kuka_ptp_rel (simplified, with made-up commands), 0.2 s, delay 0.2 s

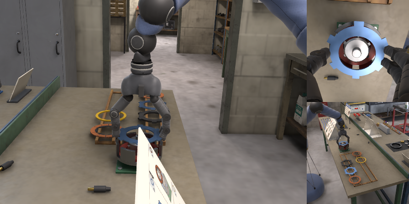R joints -36 138 34 125 -59 23 -21, 618 -321 104, -1 -2 -100, -100 -1 1, 112, tips 0 -71 177, 15 63 178, -15 63 178. Torso joints 576. Base. Camera 611 562 489, -3 -95 -32, -100 2 4

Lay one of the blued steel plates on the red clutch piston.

GRIP(97.3)
